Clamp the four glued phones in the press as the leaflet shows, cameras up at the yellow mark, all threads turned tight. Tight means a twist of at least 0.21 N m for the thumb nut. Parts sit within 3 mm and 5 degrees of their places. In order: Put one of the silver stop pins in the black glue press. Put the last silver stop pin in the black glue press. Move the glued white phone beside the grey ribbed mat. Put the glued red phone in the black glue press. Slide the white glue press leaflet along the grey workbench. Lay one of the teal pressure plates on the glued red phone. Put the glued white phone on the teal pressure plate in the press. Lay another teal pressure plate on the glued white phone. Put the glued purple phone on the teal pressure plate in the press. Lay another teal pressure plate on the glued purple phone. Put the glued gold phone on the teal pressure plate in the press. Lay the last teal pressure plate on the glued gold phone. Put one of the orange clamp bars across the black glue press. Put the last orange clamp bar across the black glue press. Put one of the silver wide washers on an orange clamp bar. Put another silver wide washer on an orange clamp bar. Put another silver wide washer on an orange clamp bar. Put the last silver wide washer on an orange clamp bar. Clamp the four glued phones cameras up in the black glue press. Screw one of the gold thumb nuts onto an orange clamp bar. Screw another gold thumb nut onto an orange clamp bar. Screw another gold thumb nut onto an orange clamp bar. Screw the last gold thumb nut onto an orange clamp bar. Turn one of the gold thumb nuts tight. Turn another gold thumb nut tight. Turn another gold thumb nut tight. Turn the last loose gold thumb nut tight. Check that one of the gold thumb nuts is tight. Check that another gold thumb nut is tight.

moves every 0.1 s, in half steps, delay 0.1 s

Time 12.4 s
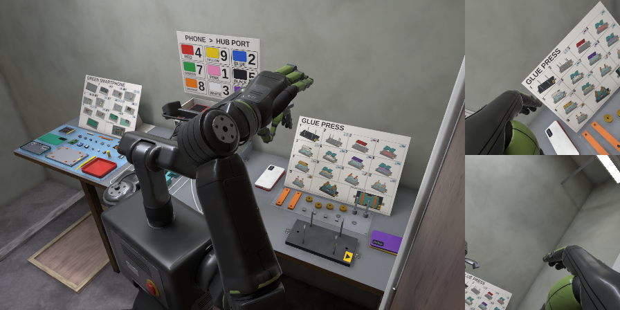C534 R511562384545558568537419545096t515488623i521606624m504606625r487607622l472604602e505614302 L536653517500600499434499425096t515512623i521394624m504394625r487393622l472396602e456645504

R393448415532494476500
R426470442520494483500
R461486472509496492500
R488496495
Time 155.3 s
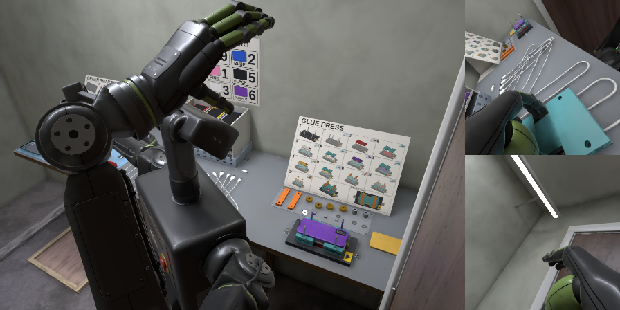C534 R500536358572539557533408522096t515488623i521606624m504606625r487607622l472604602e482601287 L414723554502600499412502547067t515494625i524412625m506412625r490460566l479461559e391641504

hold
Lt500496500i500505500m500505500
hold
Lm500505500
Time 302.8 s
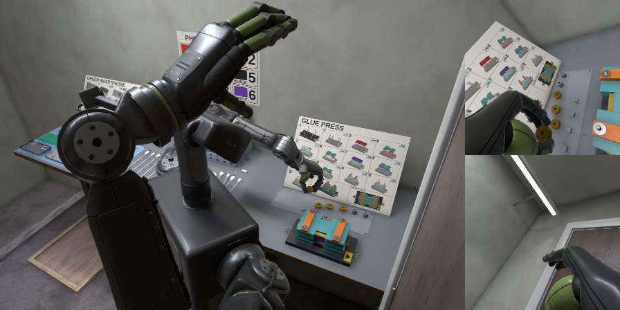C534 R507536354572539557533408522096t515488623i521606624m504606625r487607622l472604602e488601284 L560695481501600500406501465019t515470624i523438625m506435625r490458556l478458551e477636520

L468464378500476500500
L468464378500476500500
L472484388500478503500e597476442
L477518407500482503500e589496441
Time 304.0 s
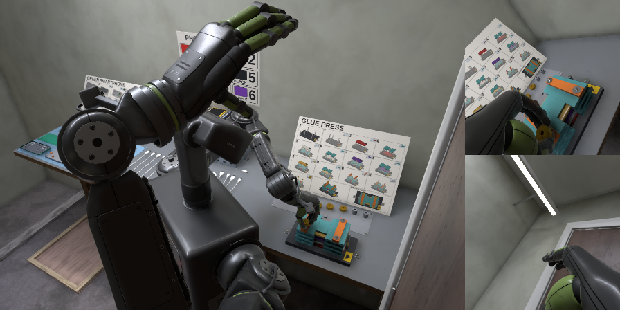C534 R507536354572539557533408522096t515488623i521606624m504606625r487607622l472604602e488601284 L551698448500600500417500445019t515470624i523438625m506435625r490457556l478458551e504636505

L500504500
L503504500t499489497m500506498
L501504502
L498504501
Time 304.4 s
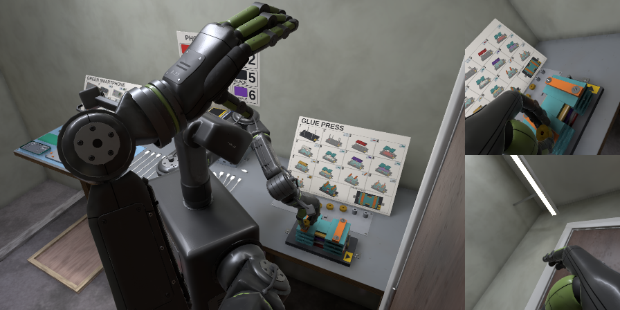C534 R507536354572539557533408522096t515488623i521606624m504606625r487607622l472604602e488601284 L551699448500600501417501445019t515470624i523438625m506435625r490457556l478458551e505636504

L498508501
L500510503
L501508502
hold
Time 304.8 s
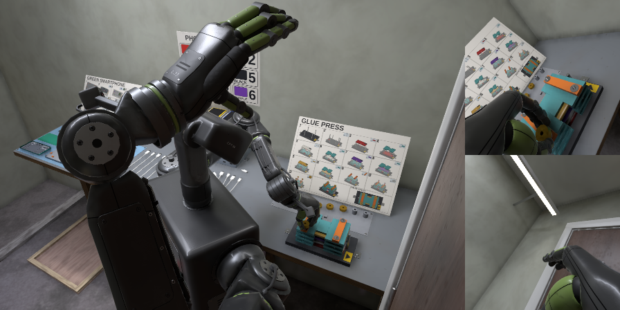C534 R507536354572539557533408522096t515488623i521606624m504606625r487607622l472604602e488601284 L551700448500600501417501445018t514470624i523439625m506435625r490457556l478458551e506637504

L500498503
hold
hold
Lt502489497m500507498
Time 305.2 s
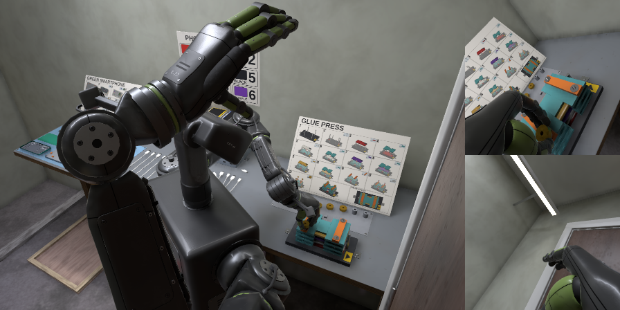C534 R507536354572539557533408522096t515488623i521606624m504606625r487607622l472604602e488601284 L551700448500600501417501445019t514470624i523439625m506435625r490457556l478458551e506637504

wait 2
L498500504t500495499i500502500m500503499
L496498508t499500500i499500500m499500500
L490498519t499502500i500498500m500498500
L480500529t499504500i500496500m500496500
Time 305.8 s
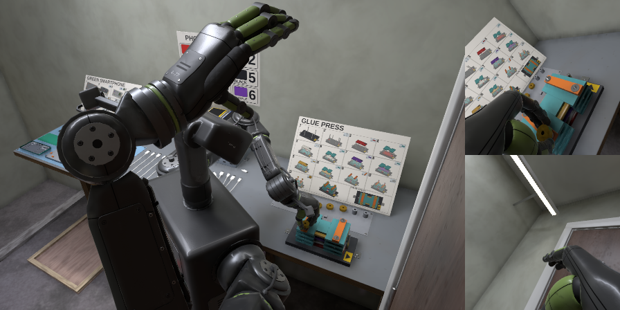C534 R507536353572539557533408522096t515488623i521606624m504606625r487607622l472604602e488601284 L550700449500600501417501445022t516473625i523436625m506434625r490457556l478458551e504637506

L472500529i500497500
L472500513497500500500
L489500481i500500499
L510500453t500501500
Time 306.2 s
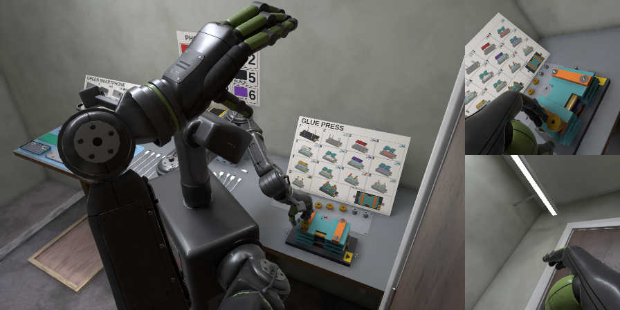C534 R506536355572539557533408522096t515488623i521606624m504606625r487607622l472604602e488601284 L546700452501600500417501444030t514475624i523429626m506430625r490457556l478458551e501638508

L532500442i500505499e555498454
L544500450i500511498
L541498487i499508499
L527496529i500501500m500504499r500500501l500500501
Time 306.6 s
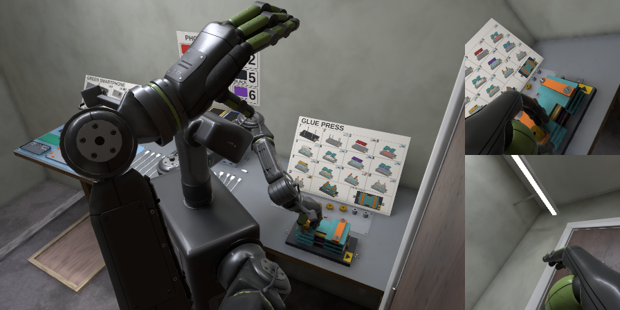C534 R507536353572540557533408522096t515488623i521606624m504606625r487607622l472604602e488601284 L554701443500600500417500445028t514476624i523435624m506430626r490457556l478458551e509638501

L499496555i500497501m500501500r500500503l500502504
L473500559t501501500i501495501r500503505l500501503
L452502540r500502506l501502505
L449500514t492494499e481496511
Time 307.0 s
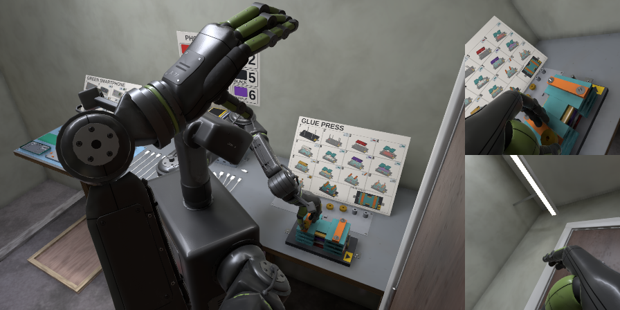C534 R506536354572539557533408522096t515488623i521606624m504606625r487607622l472604602e487601284 L550700453500600500417500445034t517480625i524431625m506431625r490460561l478459554e500638509

L474500475r500500503l501502503e518494485
L506500448t499499500r500500502l500501502
L532500442t501500500r500500502l500500502
L543500451i500507499r500500502
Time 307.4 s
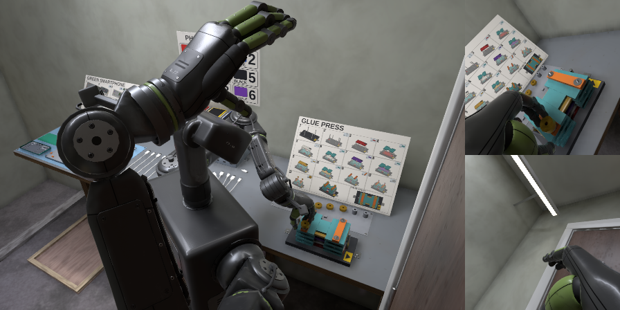C534 R507536355572540557533408522096t515488623i521606624m504606625r487607622l472604602e488602285 L549700446501600500417501444035t514476624i524428626m505426627r490460564l479461558e506638504

L541500487
L528498531
L501498557500500500500i500499500
L471500558i500499500l500500501e449492542
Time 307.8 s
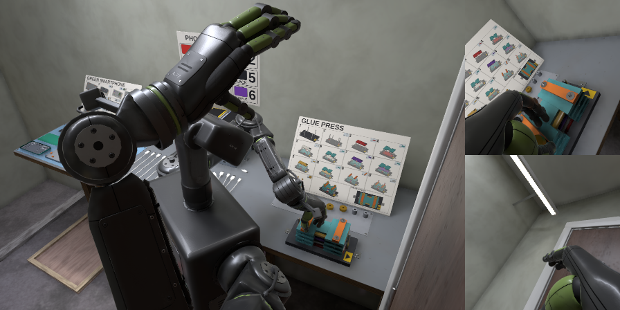C534 R507536353572539558533408522096t515488623i521606624m504606625r487607622l472604602e487602284 L555700448500600500417500445032t519478625i524431625m506430626r490460565l479461559e505638505

L451500538
L449500511t491494499
L474502475t496496499
L505502449t499499500r500500501
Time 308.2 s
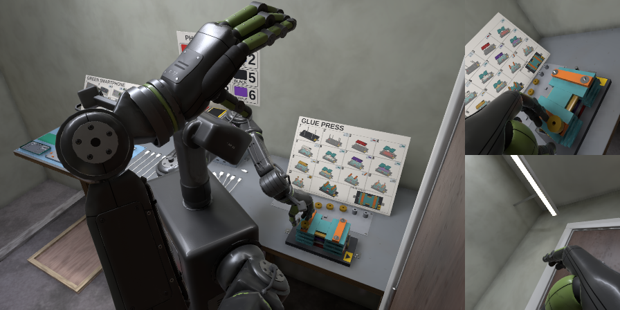C534 R506536354572539557533408522096t515488623i521606624m504606625r487607622l472604602e488602284 L546700451501600500417501444032t514476624i524428626m506430626r490460565l478461560e501638508

L532500442t501500500i500502500
L544500450i500508499e548498457
L541498487e516494484
L528498531i500501500m501504499e483494514
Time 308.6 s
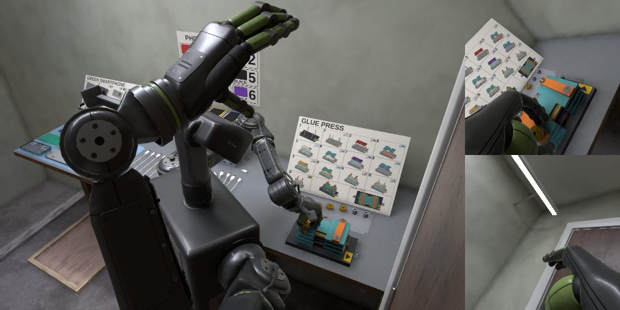C534 R507536353572539557533408522096t515488623i521606624m504606625r487607622l472604602e488601284 L554701443500600501417500445031t515476624i524431625m506430626r490460566l478461560e509638501

L501500557m500501499
L473496559i500499500
L451500538m500499500
L448500512t492493499
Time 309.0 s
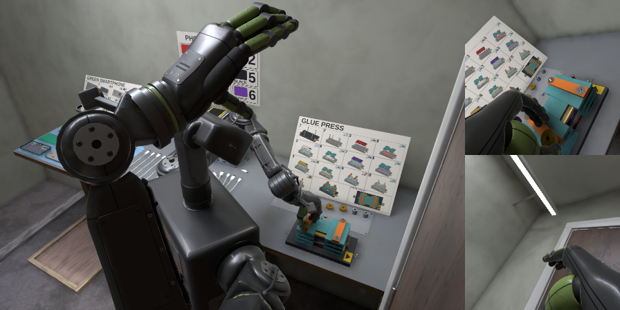C534 R506536354572539557533408522096t515488623i521606624m504606625r487607622l472604602e487601284 L550700453500600500417500445034t517480625i524430625m506431625r490460566l478461560e500638509

L474502475
L505502449t499499500e549498462
L532500442
L545500452i501508499
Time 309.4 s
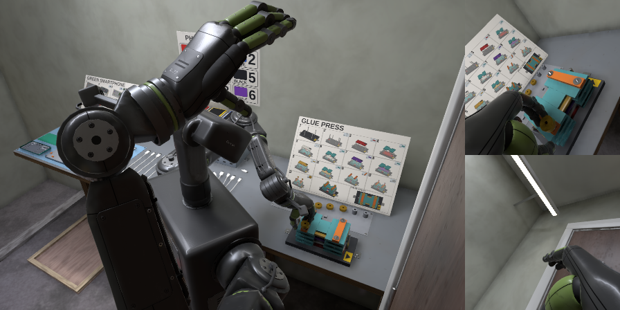C534 R507536355572540557533408522096t515488623i521606624m504606625r487607622l472604602e488601284 L549701446500600501417501444035t514476624i524427626m506425626r490460566l478461560e507638503

L541500487t501500500m501505499
L527498529i500501500m500503499
L498498557m500501500
L472500560
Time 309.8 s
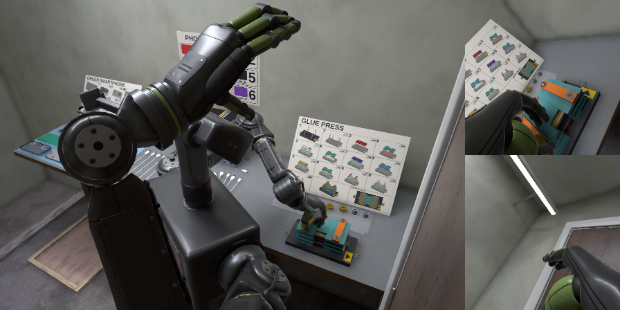C534 R507536353572539558533408522096t515488623i521606624m504606625r487607622l472604602e488601284 L555701448500600500417500445032t519477624i524431625m506430625r490460566l478461560e505638505

L454500538t496499500e459492532
L451500513t491494499
L473500473
L505500449t500499500
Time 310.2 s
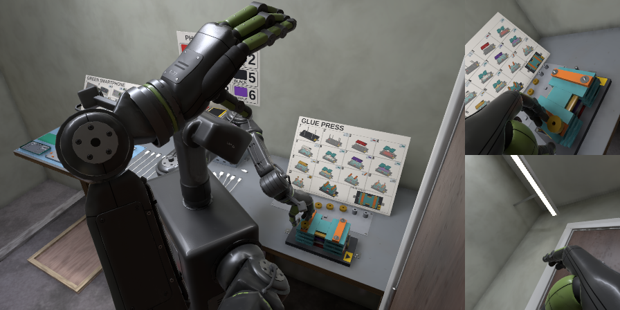C534 R506536354572539557533408522096t515488623i521606624m504606625r487607622l472604602e488601284 L546701451500600500417501444032t514476624i523429625m506430625r490460566l478461560e501638508

L532500442
L543500451
L541500487i500504500
L527500529i500501500m500503499e483494517
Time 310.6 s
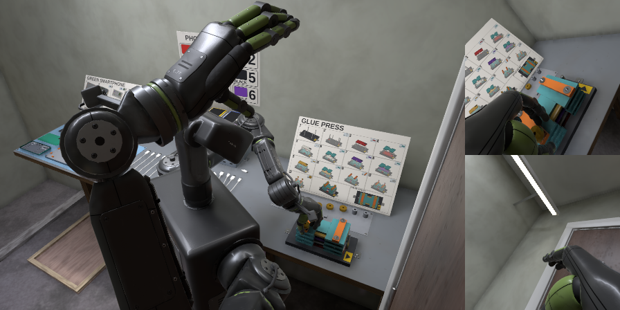C534 R507536353572540557533408522096t515488623i521606624m504606625r487607622l472604602e488601284 L554701443500600501417500445031t515476624i524431625m506430626r490460566l478461560e509639501

L501500557e458492537
L473498559i500499500e448494544
L451500538e459498532
L448500512t491494499
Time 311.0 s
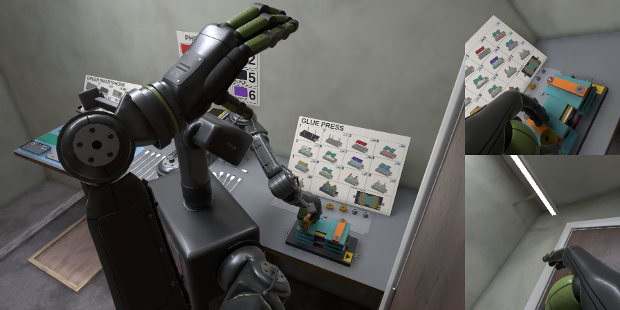C534 R506536354572539557533408522096t515488623i521606624m504606625r487607622l472604602e487601284 L550701453500600500417500445034t518480625i524430625m506430625r490460566l478461560e500638509

L474500475
L506500451t499499500
L532500442t501500500
L544500450i500508499
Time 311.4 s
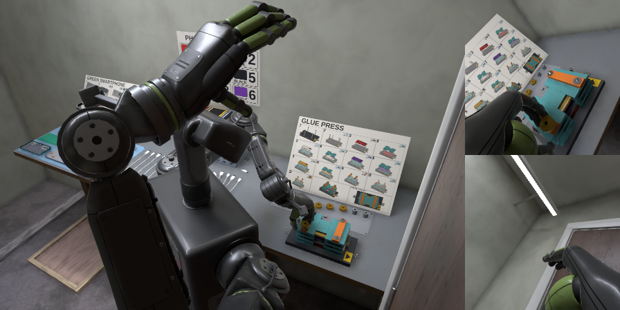C534 R507536355572540557533408522096t515488623i521606624m504606625r487607622l472604602e488601284 L549701446500600501417501444035t514476624i524427626m506426626r490460566l478461560e507639504

L541498487
L527498529i500501500e481492518
L501498557e458490537
L472500560i500499500e448494544
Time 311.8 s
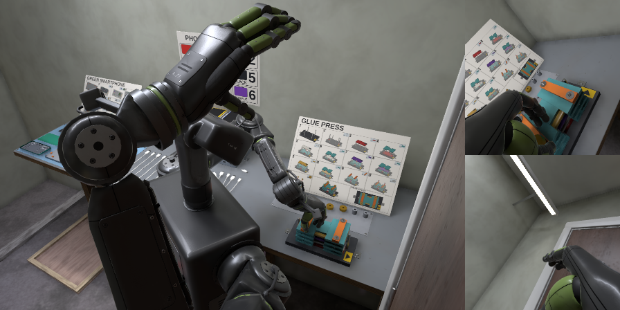C534 R507536353572539558533408522096t515488623i521606624m504606625r487607622l472604602e487602284 L555701448500600500417500445032t518477625i524431625m506430625r490460566l478461560e505638505

L452498540
L449500511t492494499
L475500474t496496499
L501500452t499499500
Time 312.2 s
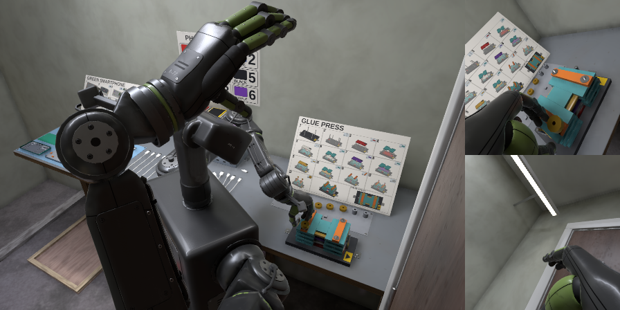C534 R506536354572539557533408522096t515488623i521606624m504606625r487607622l472604602e488602284 L546701451500600500417501444032t515476624i523429626m506430625r490460566l478461560e501639508

L511500460
L504500476i501508499
L497500487i500509499
Li500509499
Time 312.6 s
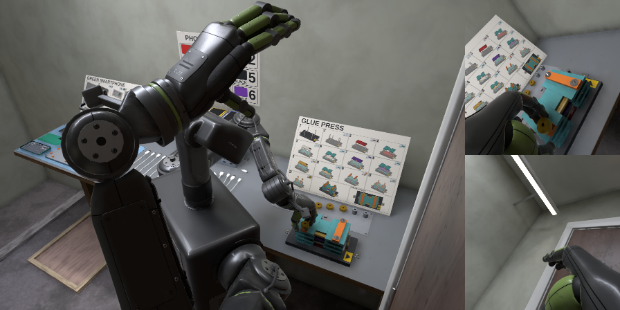C534 R507536354572540557533408522096t515488623i521606624m504606625r487607622l472604602e488602284 L548701447500600501417501444036t514476624i525425626m506425626r490460566l478461560e505639505

Li499509499m501507499
L503500485i499510498m501508498
L522500471i498511498m501509498
L537500472m501511498e528498474
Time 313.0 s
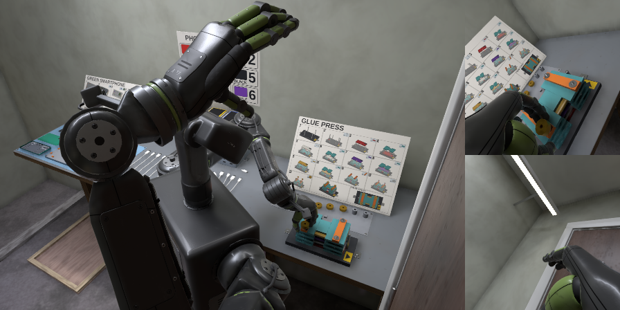C534 R507536354572540557533408522096t515488623i521606624m504606625r487607622l472604602e488602284 L550701445500600501417501444032t514476624i524434625m507425626r490460566l478461560e508639502

L537500503i499500500m500511497e503494497
L522500539i500495501m500503499e475494523
L492500559m499497501e454498541
L466498552i501496501m500495502e449498542
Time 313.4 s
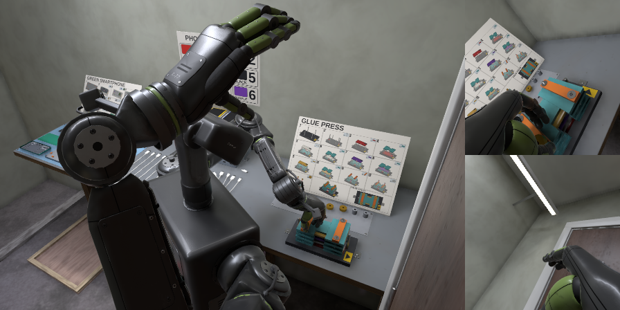C534 R507536353572539558533408522096t515488623i521606624m504606625r487607622l472604602e488601284 L554701449500600500416500445031t520479625i523432625m507434624r490460566l478461560e504638505

L449500532e462498529
L456500500t494493499m500498500
L483498464
L515500446t500499500
